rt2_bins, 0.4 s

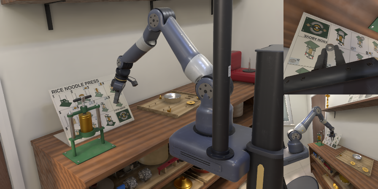R 653 36 153, 30 14 -94, -61 79 -8, 22. Base. Camera -471 857 597, 71 -64 -29, -68 -73 -7

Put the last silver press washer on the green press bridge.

0 94 187 178 126 138 187 226 128 128 128
